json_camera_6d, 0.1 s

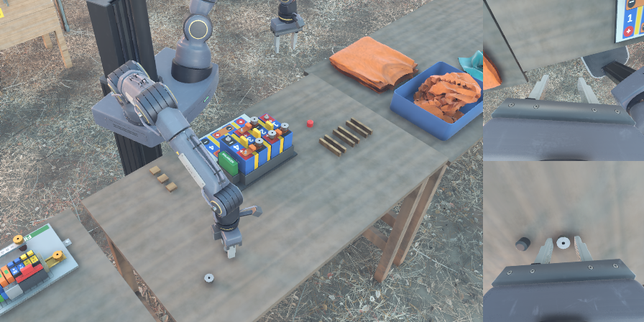R -39 257 1403, 0 69 72, 36 67 -65, 43. L 166 -432 1796, 0 69 72, -93 26 -25, 58. Base. Camera 1213, 0 -69 -72
{"right": {"position": [-0.039, 0.257, 1.403], "rotation": [0.933, -0.261, 0.247, 0.360, 0.673, -0.646], "gripper": 0.043}, "left": {"position": [0.166, -0.432, 1.796], "rotation": [0.360, 0.674, -0.645, -0.933, 0.260, -0.249], "gripper": 0.058}, "base": [0.000, 0.000, 0.000]}

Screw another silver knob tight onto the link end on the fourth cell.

{"right": {"position": [-0.040, 0.258, 1.404], "rotation": [0.933, -0.261, 0.250, 0.361, 0.670, -0.649], "gripper": 0.043}, "left": {"position": [0.166, -0.433, 1.796], "rotation": [0.360, 0.674, -0.645, -0.933, 0.260, -0.249], "gripper": 0.058}, "base": [0.000, 0.000, 0.000]}
